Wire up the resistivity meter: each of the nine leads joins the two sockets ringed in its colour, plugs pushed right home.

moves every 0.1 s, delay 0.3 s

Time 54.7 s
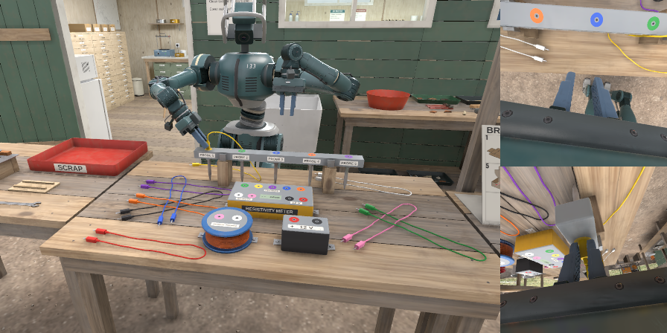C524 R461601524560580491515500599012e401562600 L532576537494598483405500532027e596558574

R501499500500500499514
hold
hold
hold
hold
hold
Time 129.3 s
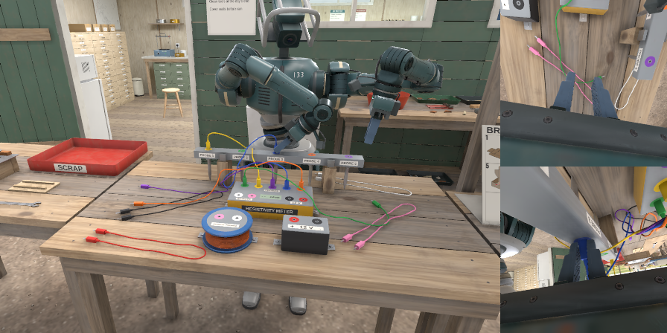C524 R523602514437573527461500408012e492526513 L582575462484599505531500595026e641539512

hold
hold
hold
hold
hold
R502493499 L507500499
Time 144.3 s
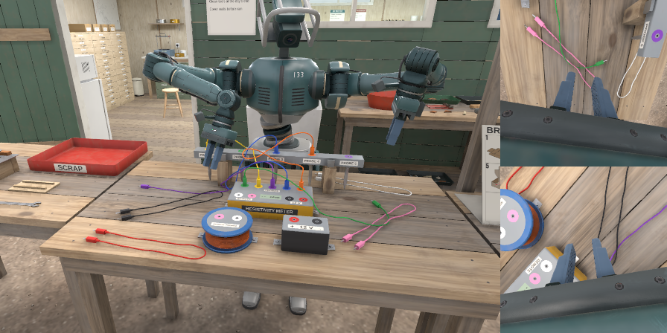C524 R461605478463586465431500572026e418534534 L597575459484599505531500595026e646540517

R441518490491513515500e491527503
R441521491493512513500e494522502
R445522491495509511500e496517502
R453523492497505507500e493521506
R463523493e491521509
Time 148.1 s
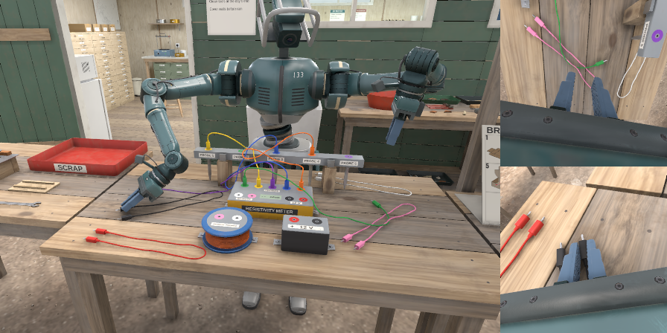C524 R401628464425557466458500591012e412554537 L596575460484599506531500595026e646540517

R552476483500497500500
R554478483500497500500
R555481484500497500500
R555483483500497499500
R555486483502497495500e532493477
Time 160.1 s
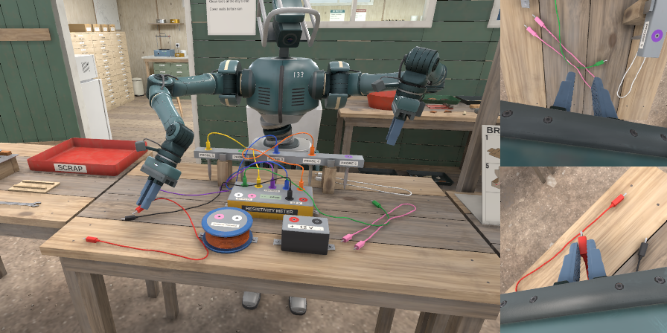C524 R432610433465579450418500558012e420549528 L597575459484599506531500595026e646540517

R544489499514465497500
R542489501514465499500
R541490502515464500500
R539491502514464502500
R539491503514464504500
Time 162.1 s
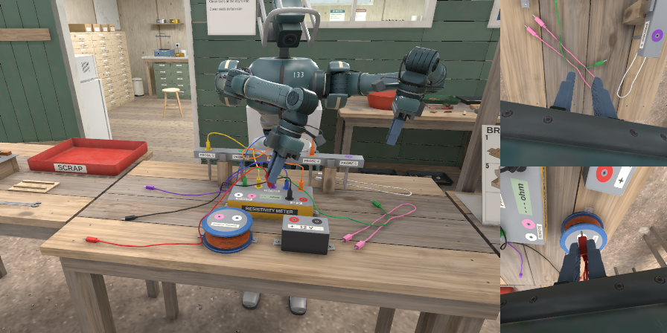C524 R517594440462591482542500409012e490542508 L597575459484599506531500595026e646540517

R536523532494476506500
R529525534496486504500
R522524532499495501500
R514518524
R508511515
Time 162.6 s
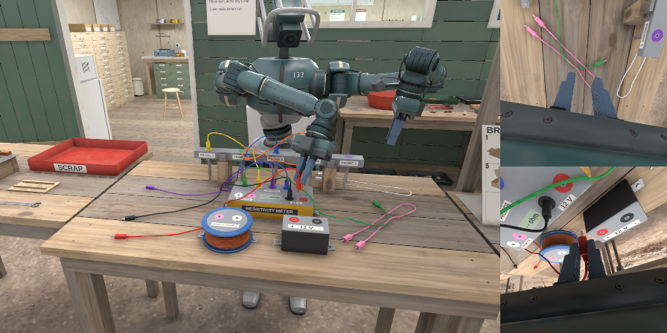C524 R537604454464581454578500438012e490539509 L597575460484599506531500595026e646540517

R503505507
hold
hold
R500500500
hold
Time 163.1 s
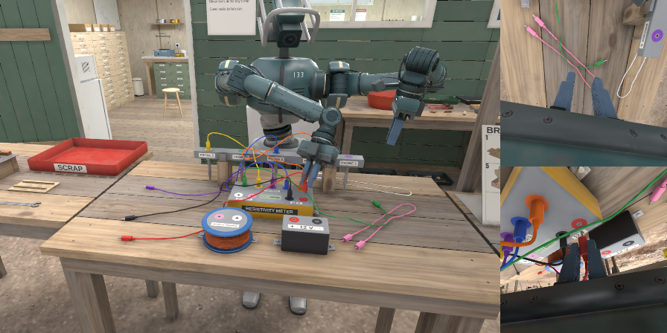C524 R541610461465582454579500438012e493540509 L597575459484599505531500595026e646540517

R500502500
R499505500
R498506499
R498505499
R499505500
R500506500
R500506500
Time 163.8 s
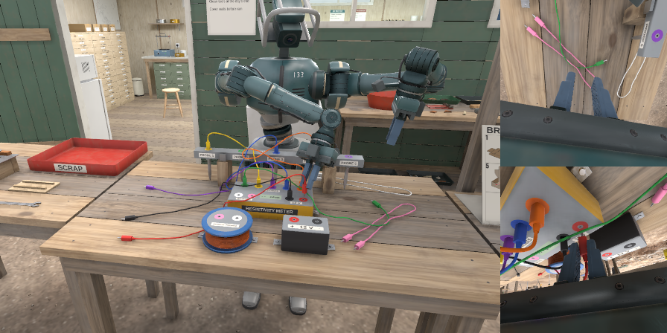C524 R541612461465582454579500438012e492542509 L597575459484599505531500595026e646540517

R500506500
R500506500
R500506500
R500506500e499509498
R500507500e499510498
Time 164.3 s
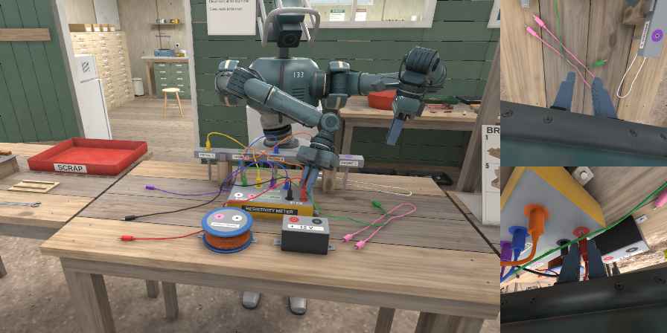C524 R540615461464582454579500438012e493543508 L597575459484599505531500595026e646540517

R500508500e498508499
R500509500
R500510500
R500510500
hold
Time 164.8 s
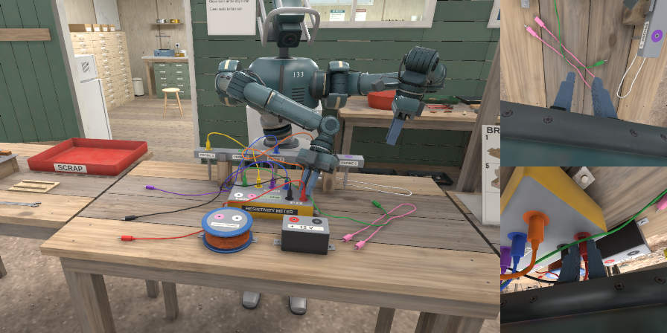C524 R540617461464581454579499438012e493547508 L597575460484599505531500595026e646541517

hold
R500505500
R500500500
R500499500
hold
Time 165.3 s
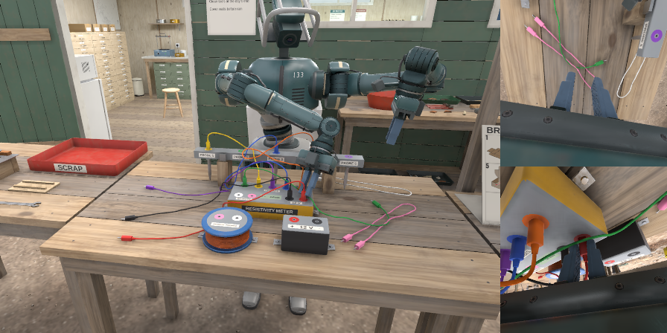C524 R540617461464581453578499438012e493547508 L597575460484599505531500595026e646541517

hold
hold
R500499500500500500514
hold
hold
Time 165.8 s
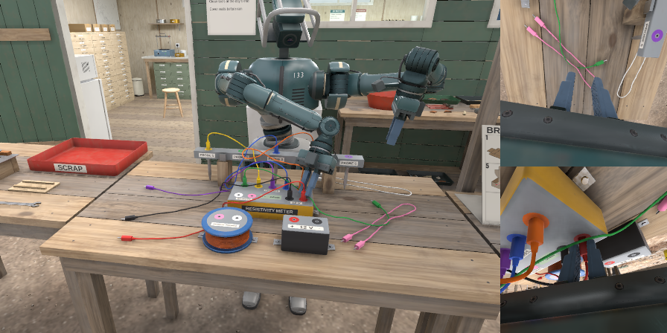C524 R540617461465582454579500438012e492546508 L597575459484599506531500595026e646541517

hold
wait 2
R501492502 L499506497
R501483504500501500500 L496515493500499502500
R497468509501506499500 L492527487502492507500
R489458513503513498500 L488535482503484513500
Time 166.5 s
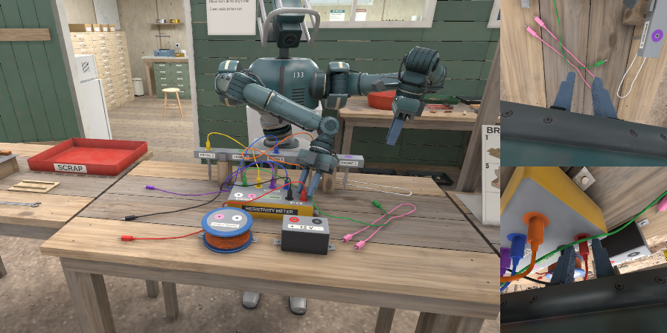C524 R540617461465582454579500438026e492546508 L597575459484599505531500595026e646541517

R475459515504522497500 L486538480503478518500
R463466516504530495500 L485537479501475521500
R457474515504535494500 L486535478499473523500
R456481513504536493500e466487501 L487533478497472524500
R456486512503537492500e464486503 L488532477495472524500
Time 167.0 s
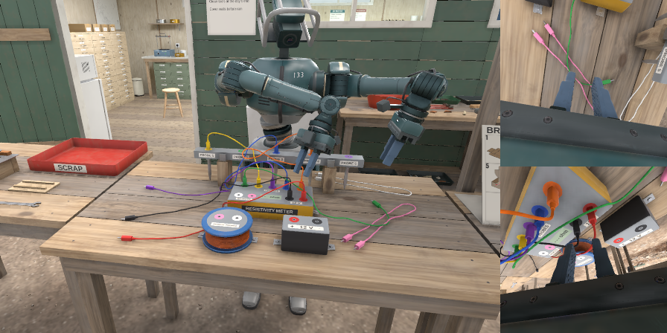C524 R533599467458585467561499421026e484535508 L591592451462593503506500600026e647550517

R458489511502538492500e463485506 L488532477493472522500
R461491511501538492500e463485509 L489534476491472521500
R463491509500538492500e461489510 L490535476489474519500
R464492508498538492500 L492536479490479515500
R464493507497538492500 L493534483492486510500
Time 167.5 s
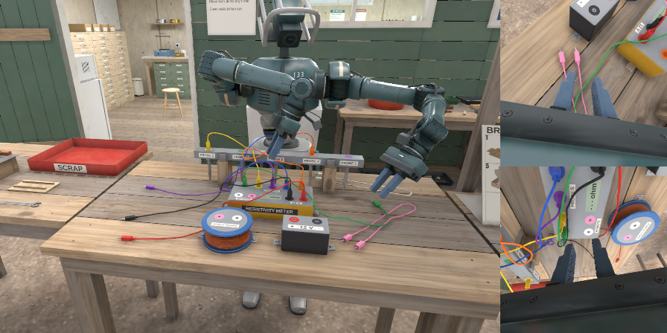C524 R510590474461592500498499400026e464528511 L584610439434569469457500590026e652561524

R465494507496538492500 L495526489496492505500
R465494506495538493500 L497517495
R465494505494538495500 L498507498
R465494504493539496500
R464494504492538497500
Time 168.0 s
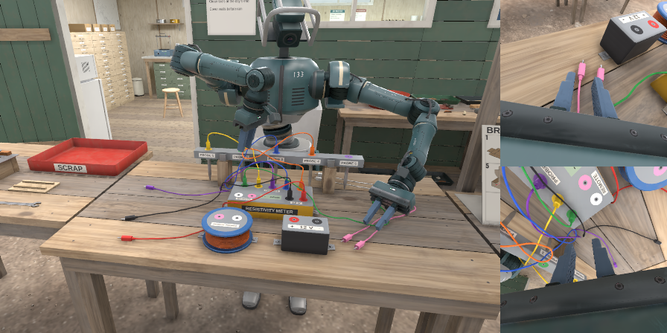C524 R491586478483597515433500426026e440526519 L580627430435550443434499575026e650572523

R463494504492538497500
R461494503492538499500
R460494502492538500500
R458494503492537502500
R455494503492537503500
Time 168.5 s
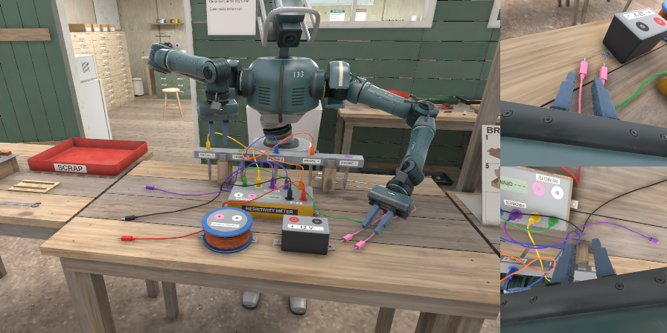C524 R471582480499600507401500488026e421526535 L580628430435550443434500575026e649573523

R453494504492536504500
R450494504493535504500
R446493505494533505500e487502527
R444493505495529505500
R447493506497519504500
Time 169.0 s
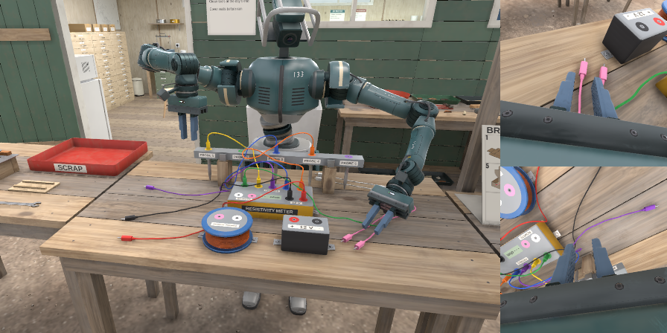C524 R447579481495600492416500554026e409528551 L580628430435550443434500575026e649573523

R454494505499508502500
R467496504500502501500
R480498502
R491499501
hold
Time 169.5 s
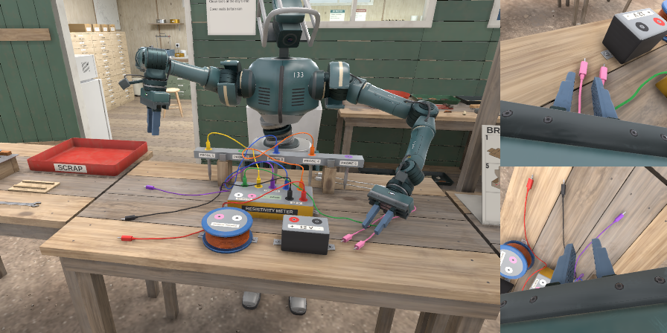C524 R420575484487599489440501580026e404531562 L580628430435550443434500575026e649573523

hold
hold
L495502496
L490503491
L485505487
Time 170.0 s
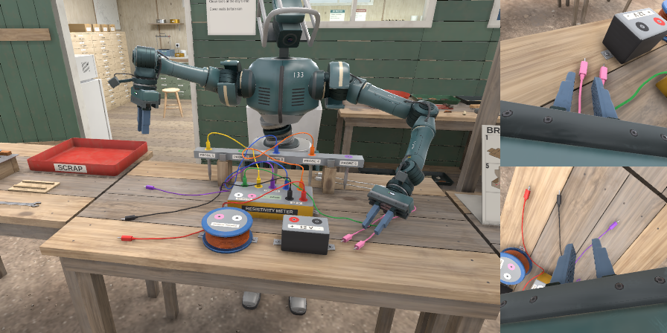C524 R416575485486598489440500580026e403532562 L580628430435550443434500575026e649573523

L484506486500500499500
L486506488
L489506490
L494508495
L497509498
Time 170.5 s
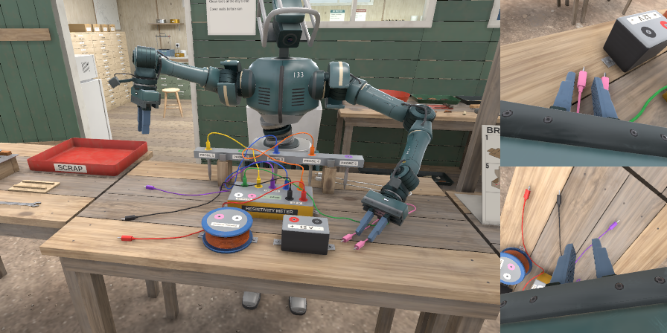C524 R416575485486598489440500580026e403532562 L573630424435550443434500575026e643575516

L499508498
L499507499
hold
L500501500
hold
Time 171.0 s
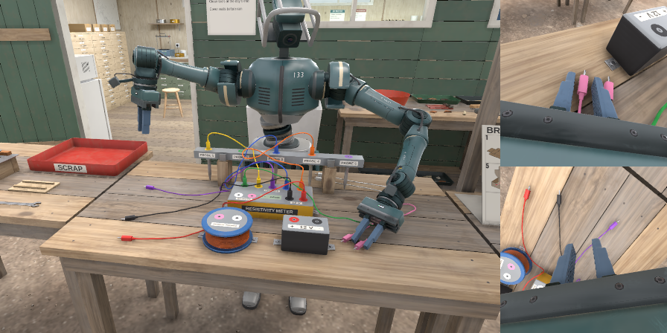C524 R416575485486598489440500580026e403532562 L571635422435550443434500575026e640579515

L500501500500500500474
hold
hold
hold
hold
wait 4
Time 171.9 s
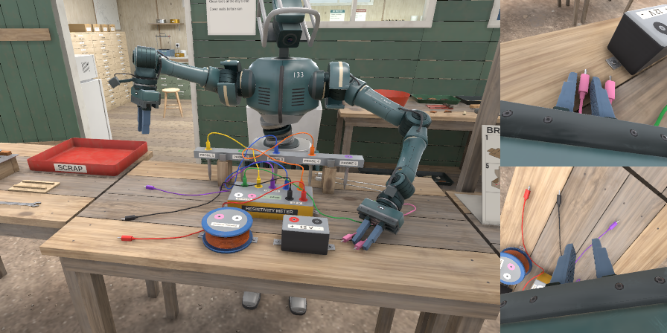C524 R416575485486598489440500580026e403532562 L571635422435550442434501575013e640579515

hold
L499494501
L497484501
L492467503
L484456509500501500500
L475452516501503499500e503446491
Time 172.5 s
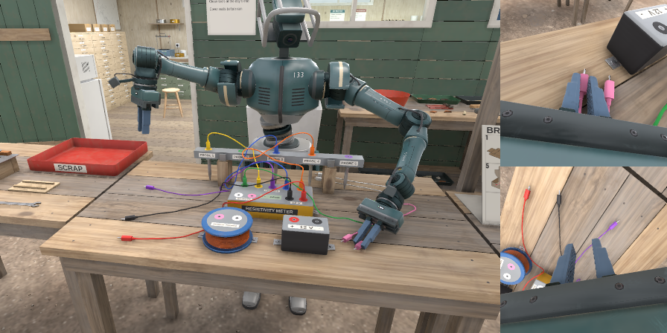C524 R416575485486598489440500580026e403532562 L571633422435550443434500575012e641576515

L468456521503506497500e497445489
L468464523506514492500e491464489
L468473525509524486500e486478488
Re501498500 L470479525509530483500
L472482525508532482500
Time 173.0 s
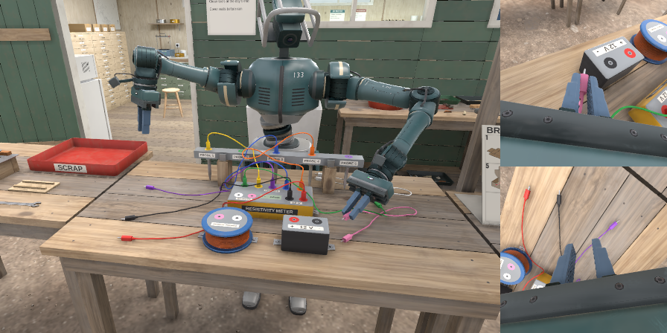C524 R416575485486598489440500580026e403531562 L559611430433554449440501580012e641553510

L475485523505532480500
L477488522503532479500
L479489521501532479500
L480491520498532479500
L481492518495532480500
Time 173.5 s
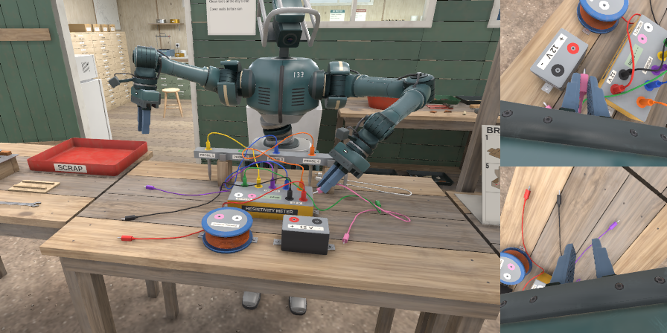C524 R416575485486598489440500580026e403531563 L544601442441580494491501600012e625544499

L481493516493532480500
L481494515490532481500e457479495
L480495514488531482500
L479495513486531484500
L478497512485531486500
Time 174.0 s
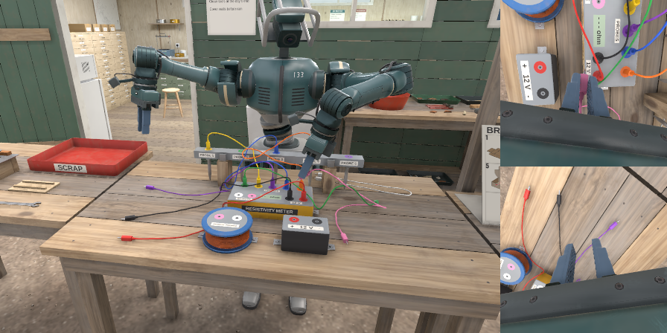C524 R416575485486598489440500580026e403531563 L533596452479597512549500587012e601534493

L476498512484532488500
L474500513482532490500
L471503513481531493500
L469508514480531495500
L468515514481530498500e480492506
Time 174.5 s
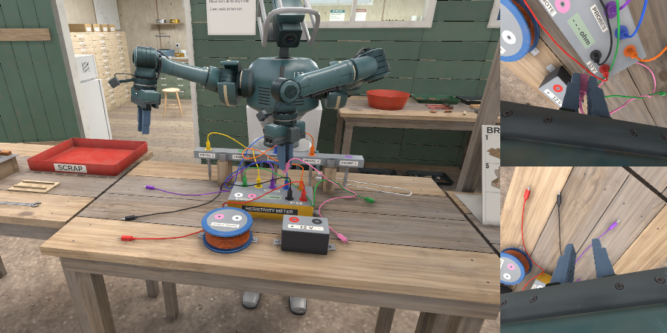C524 R416575485486598489440500580026e403531563 L521594459507599487590500545012e585526494

L468523514482528500500
L475531511487519500500
L484535508493510501500
L492529504498504501500
L498519501
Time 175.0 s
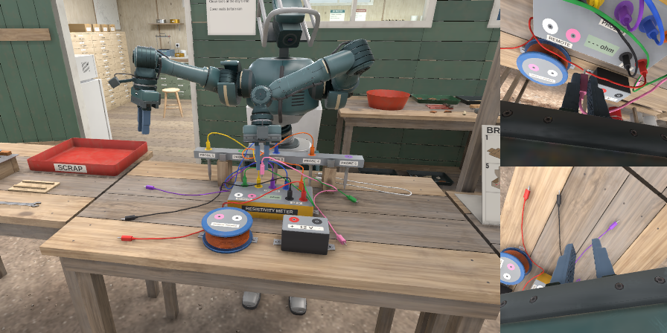C524 R416575485486598489440500580026e403531563 L504602467496587452600500492012e574524497

L500509500500500500500
hold
hold
hold
hold
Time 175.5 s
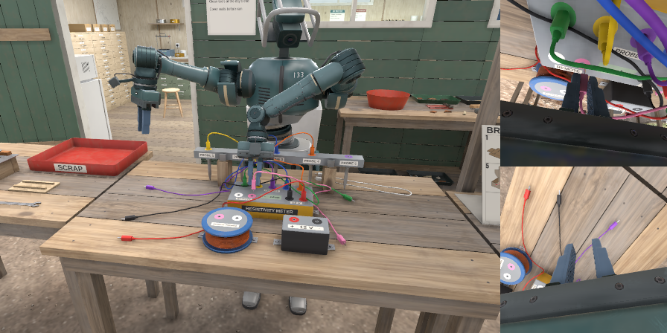C524 R416575485486598489440500580026e403531563 L501613468493586449599500486012e571529495

hold
hold
hold
hold
hold
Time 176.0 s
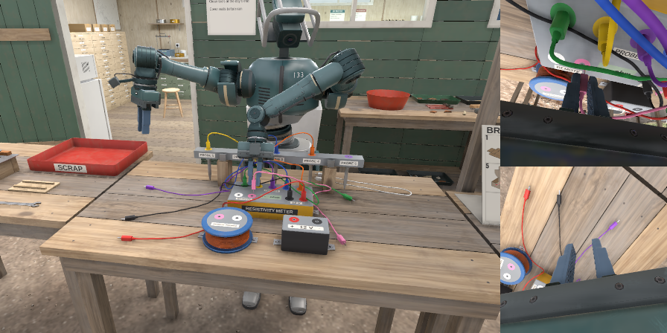C524 R416575485486598489440500580026e403531563 L501613468493586449599500486012e571529495

hold
hold
L499501499
L497502498
L496503498
L497504499
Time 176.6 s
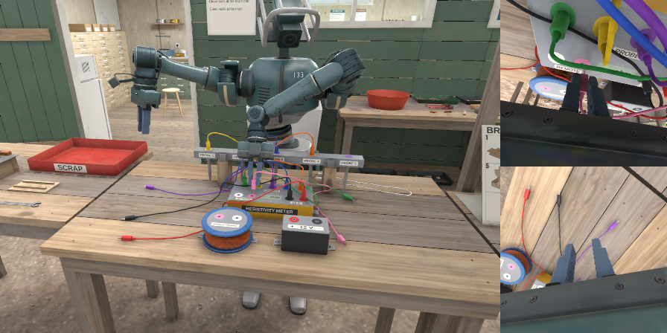C524 R416575485486598489440500580026e403531563 L501613468493586449599500486012e571529495

L499505499
L500506500
L500506500
L500506500
L500506500
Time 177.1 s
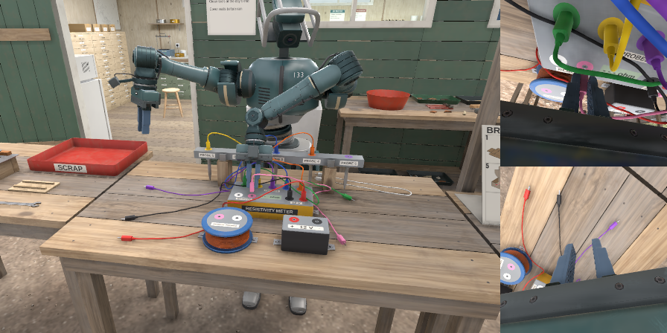C524 R416575485486598489440500580026e403531563 L500616467493586449599500486012e569531495

L500506499
L500507499
L500508499
L500509499
L501511499
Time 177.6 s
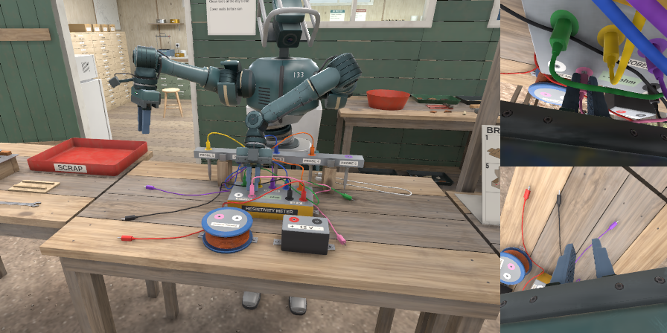C524 R416575485486598489440500580026e403531563 L500618467493585449599500486012e568532495

L501512499
L501512499
hold
hold
L501505499
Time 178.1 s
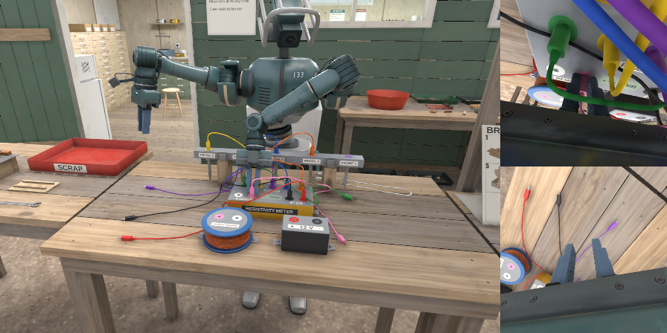C524 R417575485486598489440500580026e403531563 L500619467492585448599500486012e568533495

L501500499
hold
L501499500
hold
hold
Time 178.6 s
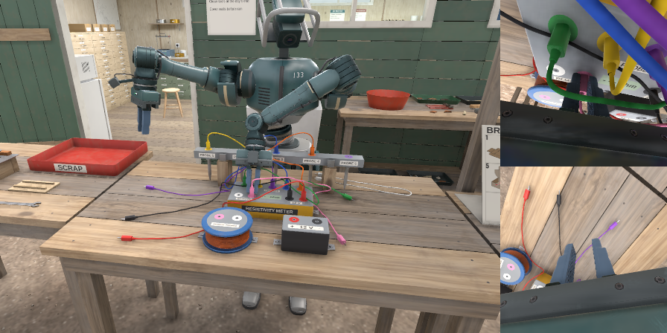C524 R416575485486598489440500580026e403531563 L500619467492586449599500486012e568533495

L500499500500500500514
hold
R500500500
L500500500
hold
hold
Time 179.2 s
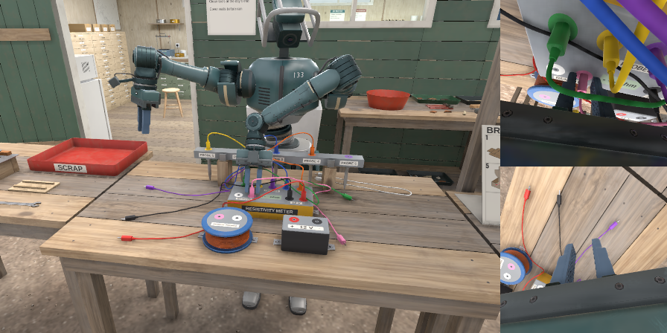C524 R416575485486598489440500580026e403531563 L500619467492586449599500486026e569533495

R508500500500500500520 L501493502
R518500499 L502483504
R535500498500496500500 L507468506502496499500
R550501497499492501500 L514455508504492499500
R558502497498485502500 L526453507507488500500
R560503497498477502500e512488481 L539457504510483500500
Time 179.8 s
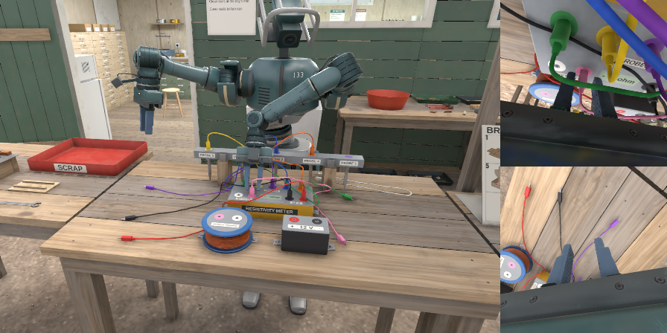C524 R422575484486598489440500580042e405530560 L501614468493586449599500486026e571528496

R559504496497472502500e513488481 L548466501512480500500
R559504496496470502500e514490480 L553474498514478501500
R557505496495468502500e514493480 L555480496514476503500
R556506496495467501500e514494481 L556483495514476504500
R554506496495466500500 L555486495513476505500
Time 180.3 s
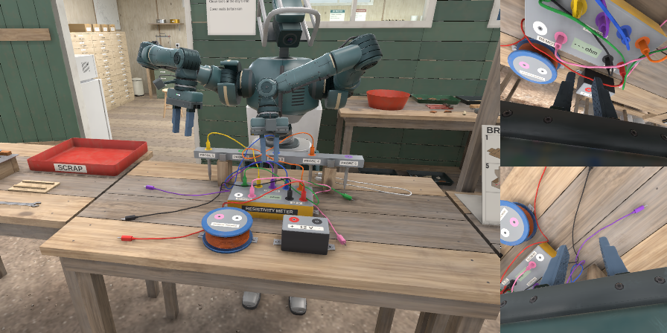C524 R453577482488597480414500551046e411524550 L519592471505593464599500515026e590517498

R554506496495465499500 L555488494513475506500e548504512
R554507497494465499500 L554489493513475507500e547506514
R553507498494465498500 L554489492511476508500e545509516
R552507498494465497500 L554490492510478509500
R552508498495464497500 L555489491509479509500
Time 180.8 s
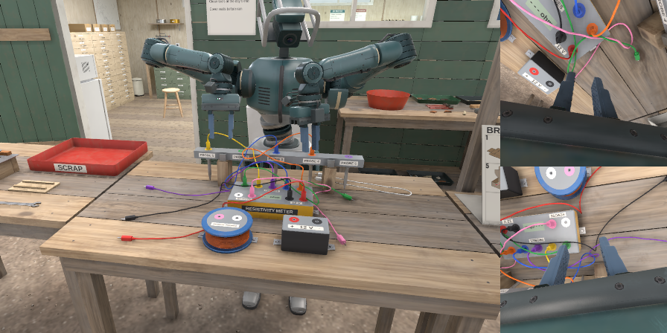C524 R483580481503595468400500491046e419522539 L549584468505599491582501557026e617519504

R552509498495464496500 L555490490507481508500
R552510499496464496500 L555490489505484507500
R551511500496465495500 L551492490503489505500e524508519
R552512501496465494500 L544493492502494502500
R552513502497465494500 L531495494
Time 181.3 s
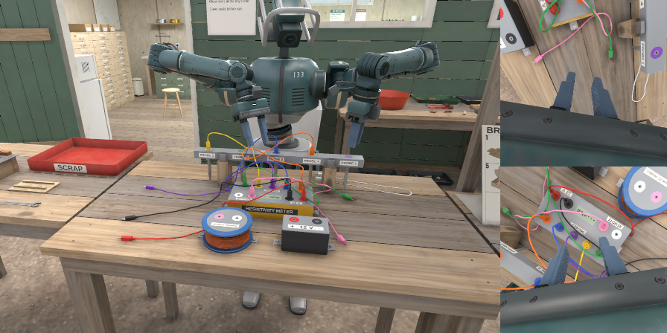C524 R512585480529591470428500431046e428529526 L579578463489599507554500584026e639527515

R552514501498466495500e533525474 L519497495
R552517501499467495500e539527475 L508499498
R553520502499467494500
R552523503499469494500 L500500500
R551526503500471495500
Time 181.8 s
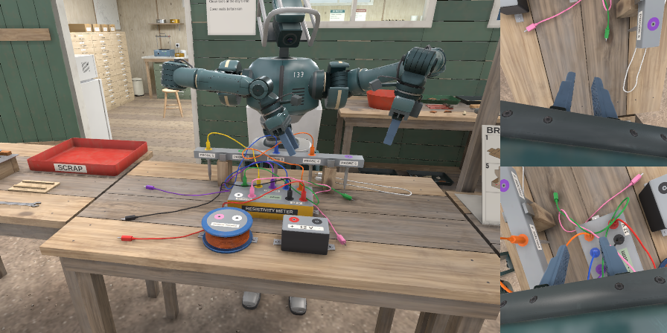C524 R540592481550586492484501401046e445542512 L597575460485599508547500588026e644529519

R550532503500474496500
R546538502500478496500
R535541501500487497500
R523539501
R512530500
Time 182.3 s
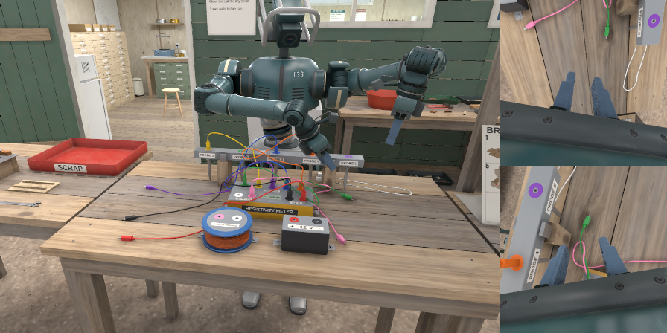C524 R568607483554581522537501407046e474561506 L597575460485599508547500588026e644529519

R505519500
R501510499
hold
hold
hold
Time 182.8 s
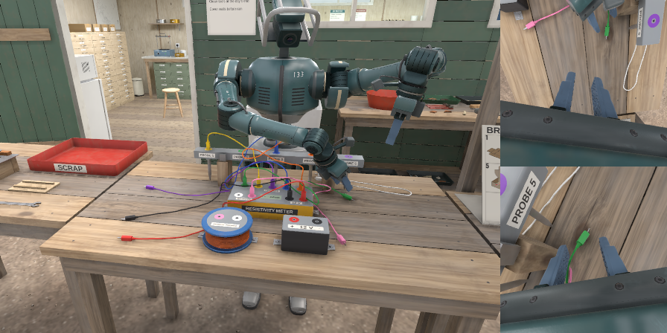C524 R577622483553580527544500410046e483569507 L597575460485599508547500588026e644529519

R503502501
R507505503
R510508505
R511510505501500499500
R511511505
R511510505
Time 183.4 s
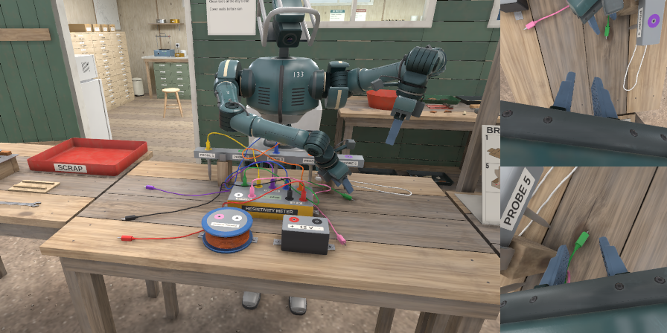C524 R579624484554580526544500410046e486570508 L597575460485599508547500588026e644529519

R508509504500500499500
R505508502
R500508500
R498509499
R497509498
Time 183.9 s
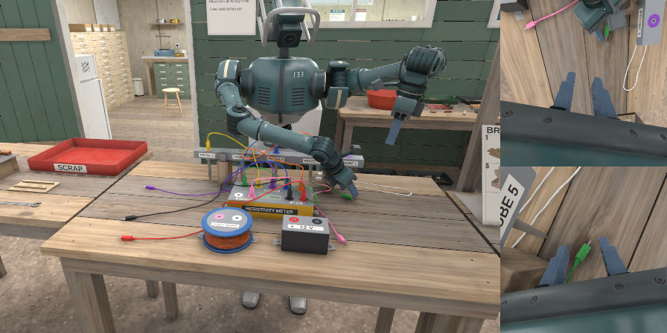C524 R584629486555579527544500410046e490574510 L597575460485599508547500588026e644529519

R497507499
hold
R499501500
hold
R500500500500500500460
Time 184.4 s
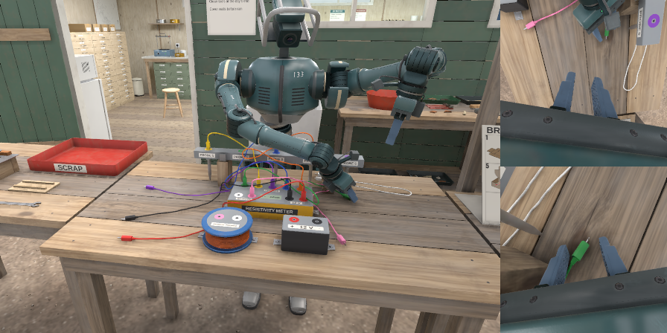C524 R583633486555579527544500410046e490576510 L597575460485599508547500588026e644529519

R500500500500500500460
R500500500500500500460
R500500500500500500465
hold
hold
